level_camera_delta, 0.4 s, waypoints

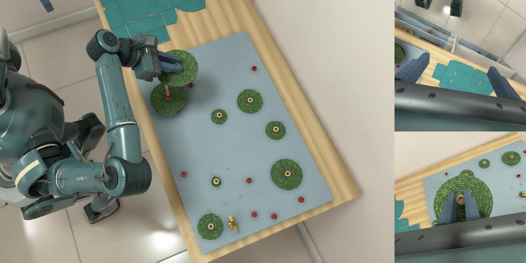R -61 799 474, 75 64 16, 20 0 -98, 16. L -450 771 689, 0 100 0, -58 0 82, 110. Base. Camera 1116, 0 94 33, 100 0 0

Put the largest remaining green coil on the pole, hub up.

R456508532500499500484 L500500501500500500500 B499500500
